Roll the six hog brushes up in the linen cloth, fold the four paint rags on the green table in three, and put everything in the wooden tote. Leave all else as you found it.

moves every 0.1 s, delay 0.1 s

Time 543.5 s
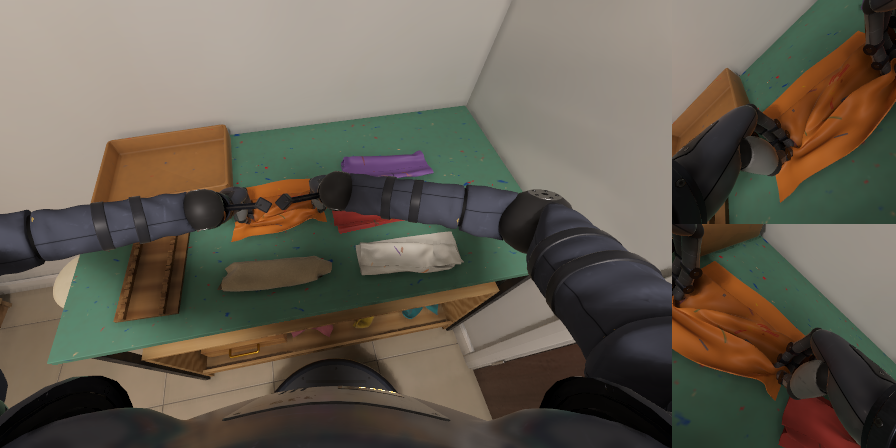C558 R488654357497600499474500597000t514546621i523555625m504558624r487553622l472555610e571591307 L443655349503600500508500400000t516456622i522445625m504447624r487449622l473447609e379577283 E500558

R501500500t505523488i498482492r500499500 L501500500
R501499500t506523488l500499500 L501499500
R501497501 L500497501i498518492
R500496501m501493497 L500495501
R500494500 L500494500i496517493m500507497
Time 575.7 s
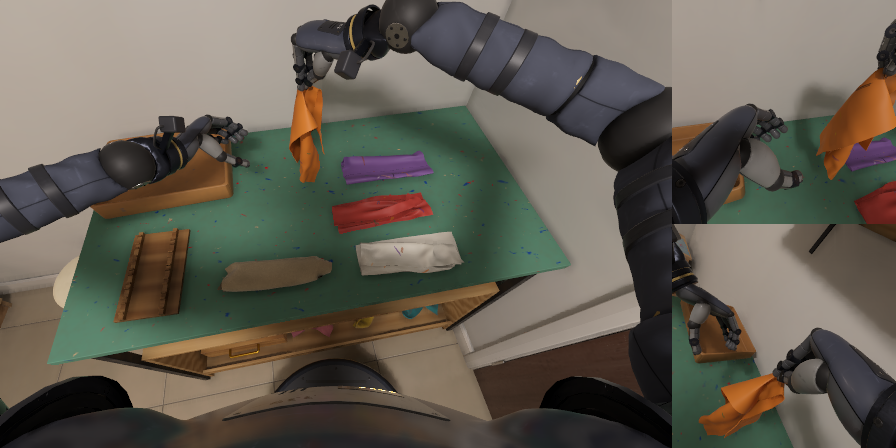C558 R483580375468592523422461549000t512546624i521547625m501551627r487547622l472549609e587556313 L448610365566570527521518404060t515491625i521416625m504416625r487415622l472413609e369568270 E500558

L503513507501501494500t500491500
L505518510502501492500i500505500m500505500r500505500l500506500
L507521512502501491500t500497500i500505500m500505500r500505500l500504500
L510523512502502491500t500498499i500502500m500501500
L512522512502502491500t501488498i500507499m500504499r500503500
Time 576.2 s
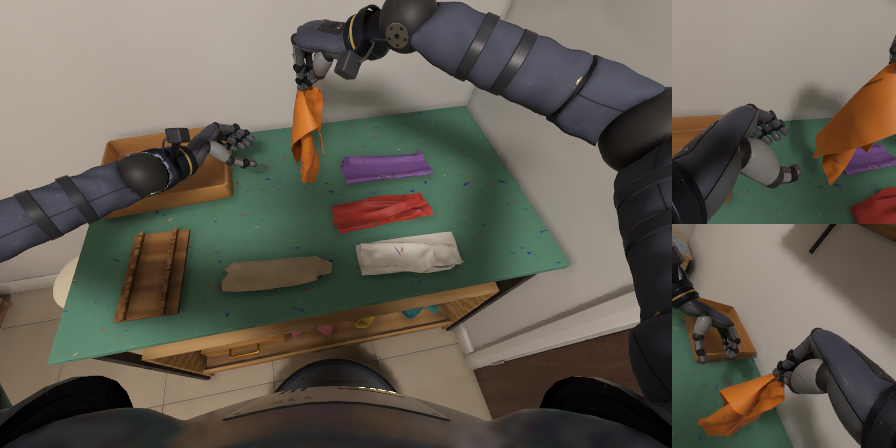C558 R483580375468592523422461549000t512546624i521547625m501551627r487547622l472549609e587556313 L450616369573563527521517404047t515483625i521421625m504421625r487420622l472420609e372576272 E500558

L514520512502501492500t500497500i500502500m500501500
L517518511501500493500t501490498i500506499m500505499
L520516510501500496500t499506501i500499501m500500501
L521513510501500498500
L521510509
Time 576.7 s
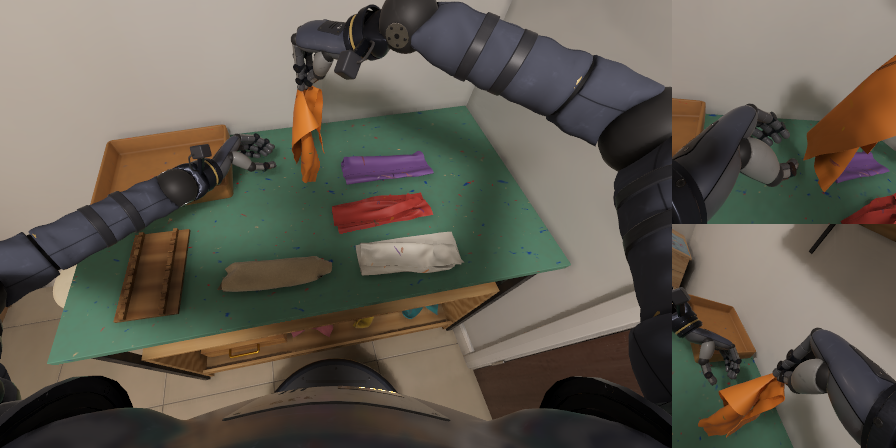C558 R483580375468592523422461549000t512546624i521547625m501551627r487547622l472549609e587556313 L460628376582550526521517404032t516474623i521427625m504426625r487424622l472422609e381590276 E500558

L521507507t500503500i500499500m500499500
L519504506
L517503504
L513502503
L510501502
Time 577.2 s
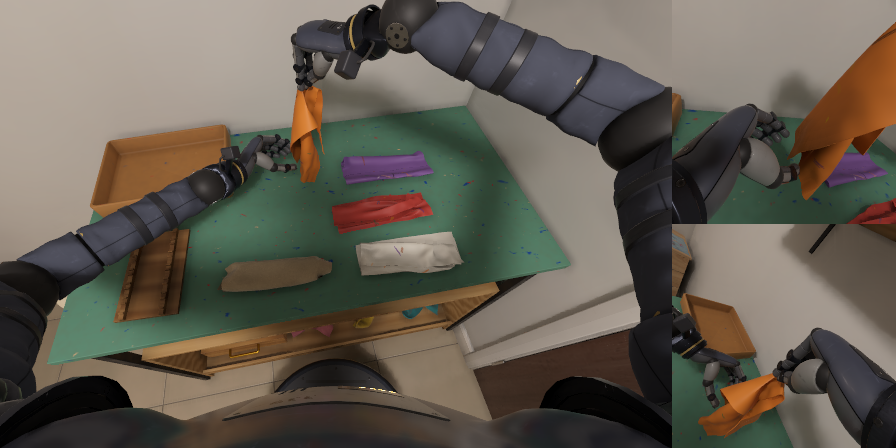C558 R483580375468592523422461549000t512546624i521547625m501551627r487547622l472549609e587556313 L471632380583549527521517404042t515481624i521425626m504424626r487424622l472422609e390597280 E500558

L506500501
hold
hold
hold
hold
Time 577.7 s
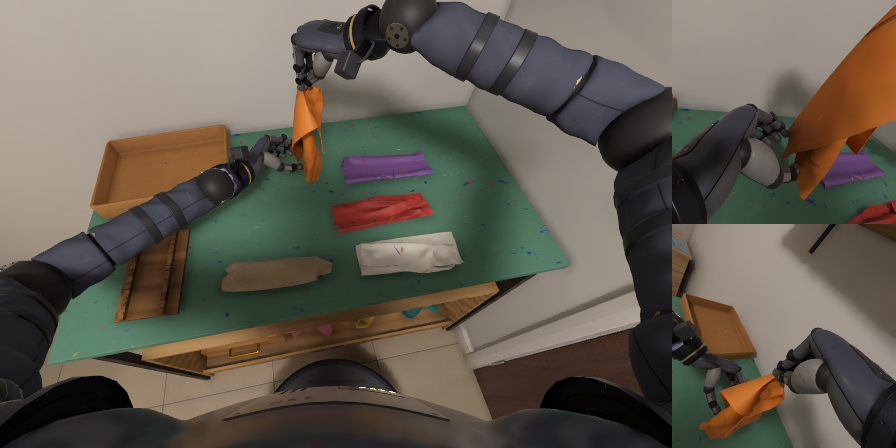C558 R483580375468592523422461549000t512546624i521547625m501551627r487547622l472549609e587556313 L473632381583549527521518404042t515482624i521425626m504424626r487424622l472422609e392599281 E500558

hold
hold
hold
hold
hold
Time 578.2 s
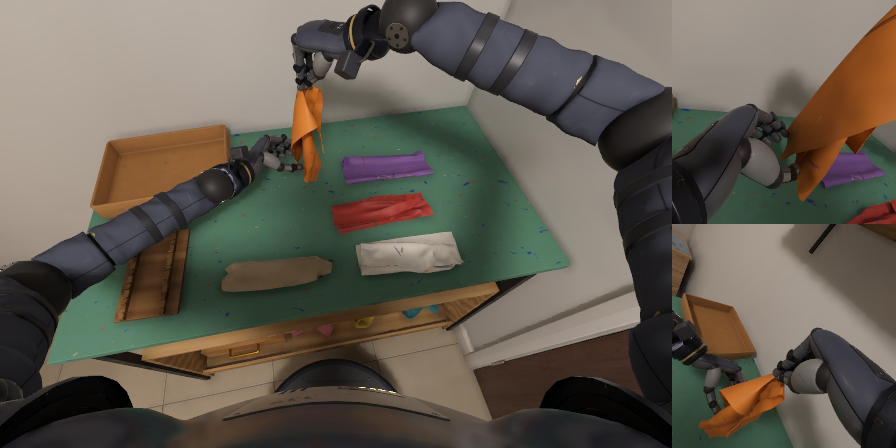C558 R483580375468592523422461549000t512546624i521547625m501551627r487547622l472549609e587556313 L473632381583549527521518404042t515482624i521425626m504424626r487424622l472422609e392599281 E500558

hold
hold
hold
hold
hold
Lt500496500i500505500m500505500r500505500l500505500
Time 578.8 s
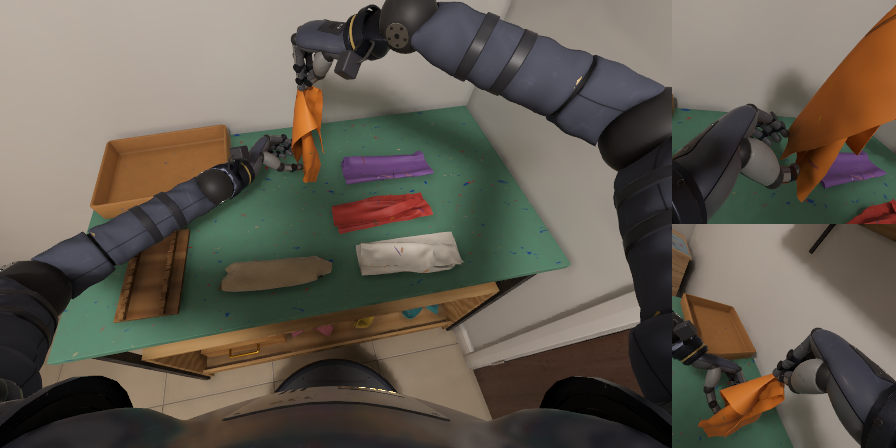C558 R483580375468592523422461549000t512546624i521547625m501551627r487547622l472549609e587556313 L473632381583549527521518404042t515482624i521425626m504424626r487424622l472422609e392599281 E500558

Lt500495500i500506500m500506500l500506500
Lt500495500i500506500m500506500r500505500
Lt500496500i500506500m500506500r500505500l500506500
Lt500496500i500506500m500506500r500505500l500505500
Lt500496500i500506500m500506500r500505500l500505500
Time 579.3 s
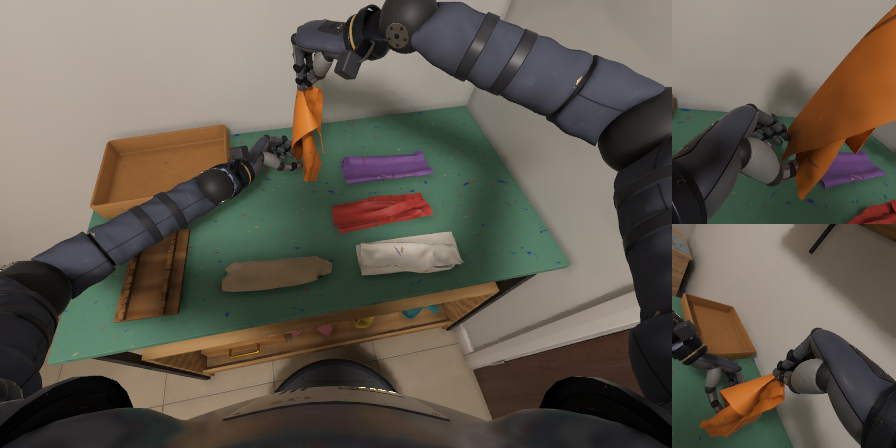C558 R483580375468592523422461549000t512546624i521547625m501551627r487547622l472549609e587556313 L473632381583549527521518404030t515476624i521432626m504431626r487430622l472428609e392599281 E500558

Lt500496500i500506500m500506500r500506500l500505500
Lt500496500i500506500m500506500r500505500l500505500
Lt500496500i500506500m500506500r500506500l501505500
Lt500495500i500506500m500506500r500506500l501505500
Lt500495500i500506500m500506500r500506500l500505500
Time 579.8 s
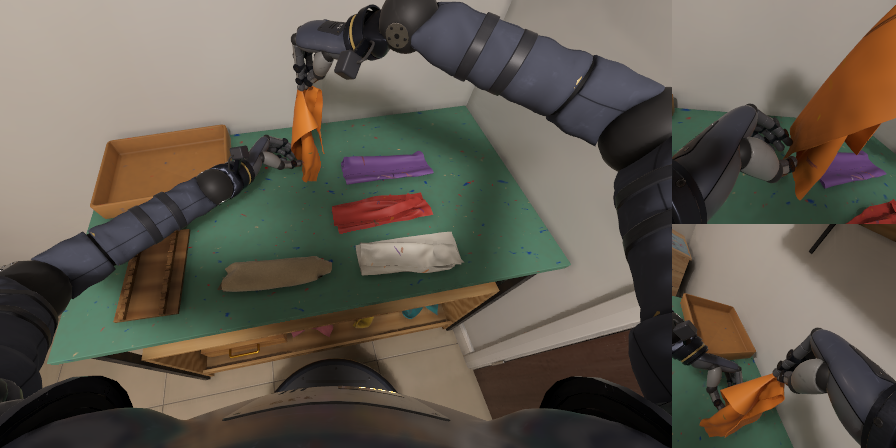C558 R483580375468592523422461549000t512546624i521547625m501551627r487547622l472549609e587556313 L473632381583549527521518404014t515470624i521442626m504441626r487439622l472437609e392599281 E500558

Lt500495500i500507500m500506500r500506500l500505500
Lt500495500i500507499m500506499r500506500l500505500
Lt500495500i500507498m500506499r500506500l500505500
Lt500495500m500506500r500506500l500505500
Lt500494500r500506500l500505500
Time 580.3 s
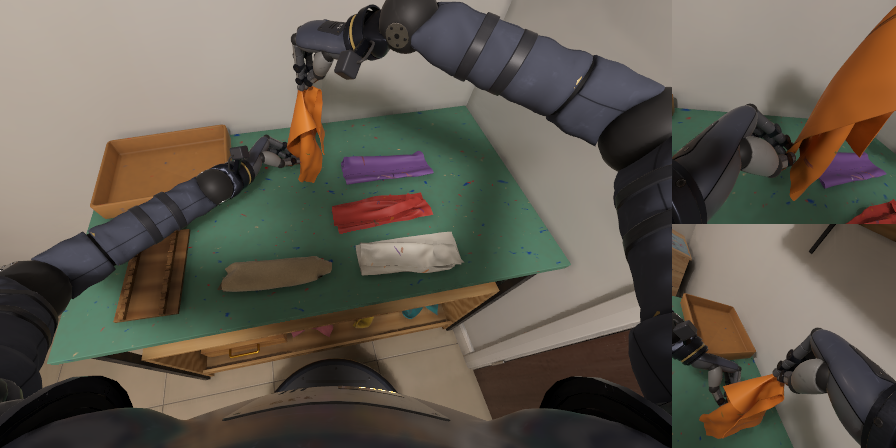C558 R483580375468592523422461549000t512546624i521547625m501551627r487547622l472549609e587556313 L473632381583549527521518404000t515464625i521450625m504451625r487448622l472445609e392599281 E500558

Lt500493499i500503499l500505500
Lt500492499
Li499501500
Lt501484494i498507497m501504497
Lt503472488i498514494m501507495
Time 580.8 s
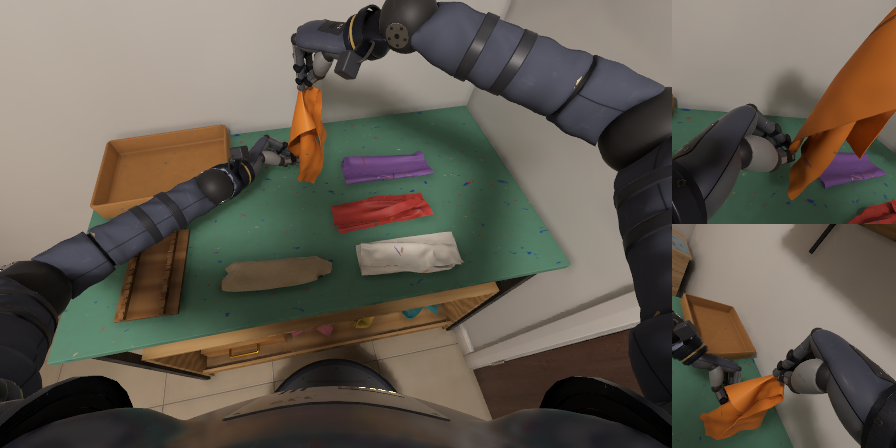C558 R483580375468592523422461549000t512546624i521547625m501551627r487547622l472549609e587556313 L473632381583549527521518404000t515461626i521449626m503453626r487453622l472450609e392599281 E500558

Lt505465482i498519491m501510494
Lm501508495
Lt504470484
hold
hold
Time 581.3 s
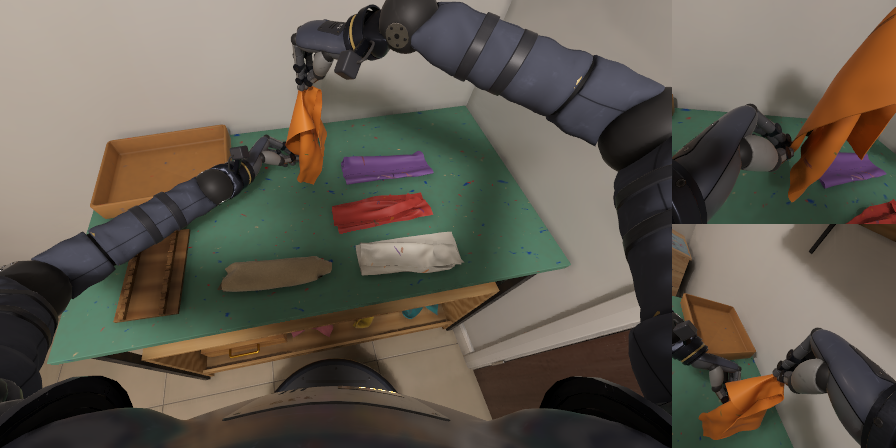C558 R483580375468592523422461549000t512546624i521547625m501551627r487547622l472549609e587556313 L473632381583549527521518404000t516456624i522448626m507456624r487453622l472451609e392599281 E500558

L501500500
hold
L502499500
hold
L502499501
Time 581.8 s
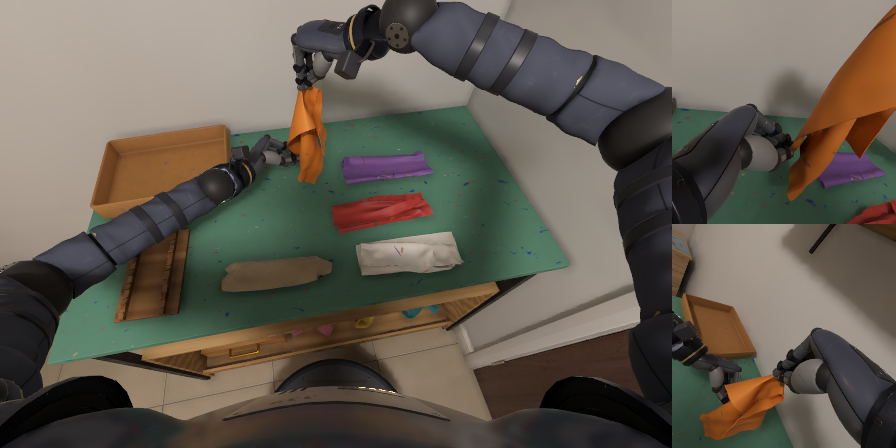C558 R483580375468592523422461549000t512546624i521547625m501551627r487547622l472549609e587556313 L474632381583550527521517404000t516456624i522448626m507456624r487453622l472451609e392599281 E500558

hold
L501500500
hold
hold
hold
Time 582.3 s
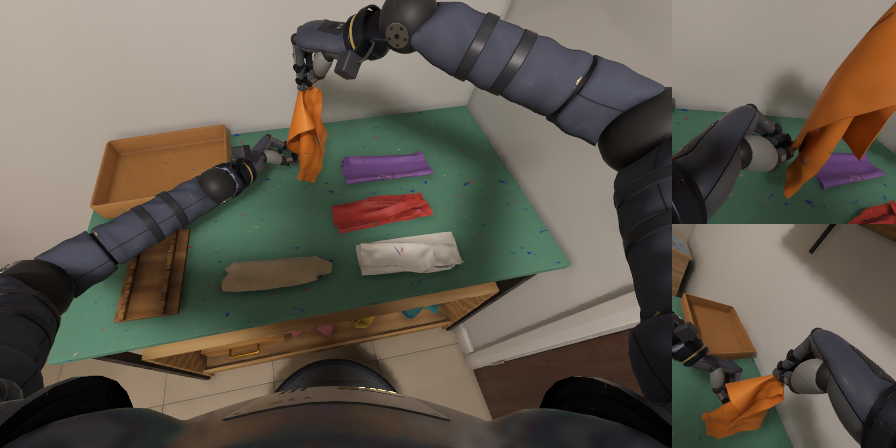C558 R483580375468592523422461549000t512546624i521547625m501551627r487547622l472549609e587556313 L474632381583549527521518404000t516456624i522448626m507456624r487453622l472451609e393599282 E500558

hold
L501500500
hold
hold
hold
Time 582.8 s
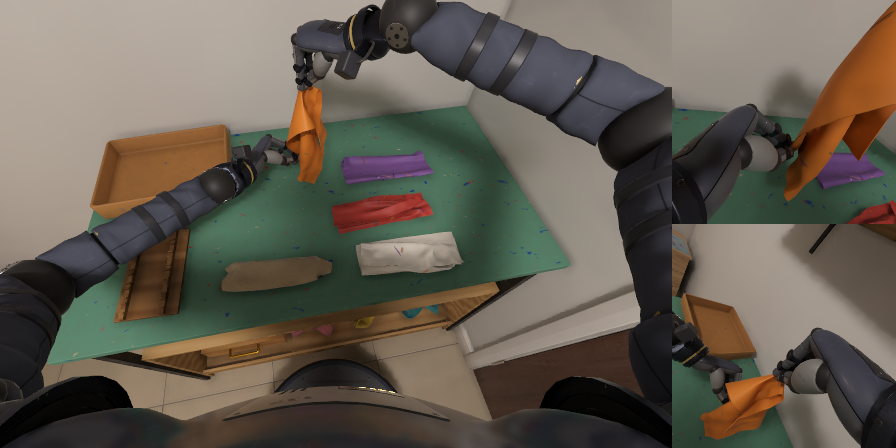C558 R483580375468592523422461549000t512546624i521547625m501551627r487547622l472549609e587556313 L474632381583549527521518404000t516456624i522448626m507456624r487453622l472451609e393599282 E500558

hold
R499501502500501500500 L493499500500500501500
R499503504500502500500 L485498500500500503500
R499505506500503500500 L479496500500499504500
R499506507500504500500e496498502 L475495501500499505500
R498507509500505500500 L474494502500499507500e483478501
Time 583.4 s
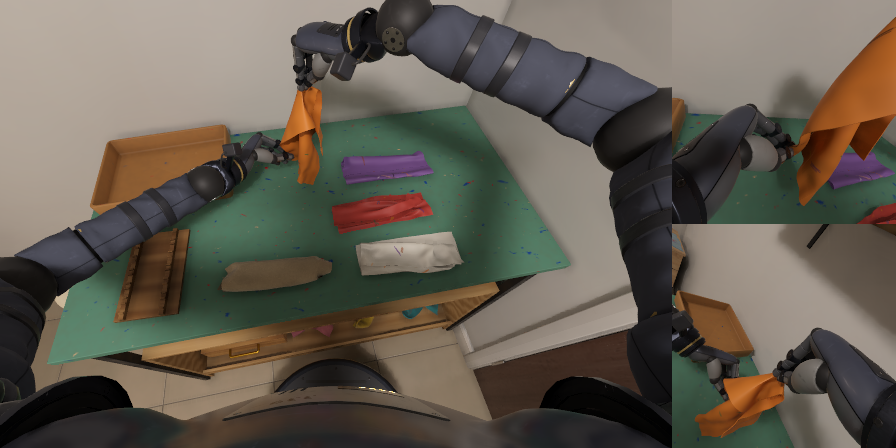C558 R483581377469592524424461551000t512546624i521547625m501551627r487547622l472549609e586556314 L469631381581552528521518404000t516456624i522448626m507456624r487453622l472451609e389595281 E500558

R498507510500505500500 L474492502501499508500e484476501
R498508510500506500500 L474492503501498508500
R499508512501507500500 L474491504500498509500
R498509512501506500500 L476489504500498509500
R498509512500506500500 L477486505500498510500
